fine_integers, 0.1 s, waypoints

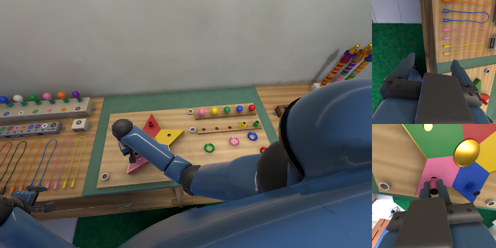R 499 9 864, 0 0 -100, 0 -100 0, 22. L 438 388 958, 37 18 -91, 78 -59 20, 94. Base. Camera 93 -34 1617, 49 -27 -83, -48 -88 0
49923,872,86410,31416,-43,-50,2234,43815,38830,95838,27149,14118,6531,9400,0,0,0

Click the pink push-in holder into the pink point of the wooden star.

49923,872,85410,31466,-61,90,1263,43789,38889,95760,27172,14050,6510,9400,-16,-22,0
